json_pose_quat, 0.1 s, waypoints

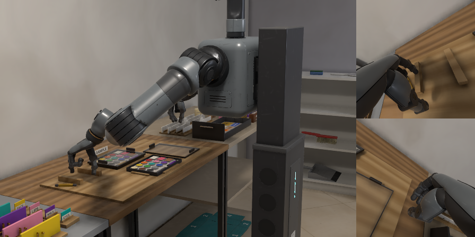R 511 -386 131, 1 -1 -100, 100 -9 1, 16, tips 17 30 124, 25 63 124, 6 63 124, -13 40 67. L 543 242 59, 0 0 -100, -94 -35 0, 47, tips 17 -3 124, 27 -89 125, 6 -44 75, -13 -40 67. Base. Camera -609 1496 611, 50 -84 -21, -86 -51 -1
{"right": {"position": [0.511, -0.386, 0.131], "rotation": [0.005, 0.739, 0.673, 0.001], "gripper": 0.016, "thumb": [0.017, 0.030, 0.124], "index": [0.025, 0.063, 0.124], "middle": [0.006, 0.063, 0.124], "ring": [-0.013, 0.040, 0.067]}, "left": {"position": [0.543, 0.242, 0.059], "rotation": [0.000, 0.823, -0.568, 0.003], "gripper": 0.047, "thumb": [0.017, -0.003, 0.124], "index": [0.027, -0.089, 0.125], "middle": [0.006, -0.044, 0.075], "ring": [-0.013, -0.040, 0.067]}, "base": [0.000, 0.000, 0.000]}

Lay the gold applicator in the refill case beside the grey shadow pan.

{"right": {"rotation": [0.006, 0.740, 0.673, 0.001], "thumb": [0.017, 0.031, 0.124], "ring": [-0.013, 0.040, 0.066]}, "left": {"position": [0.559, 0.270, 0.060], "rotation": [0.000, 0.867, -0.498, 0.003], "thumb": [0.017, -0.002, 0.124], "index": [0.028, -0.089, 0.125]}}
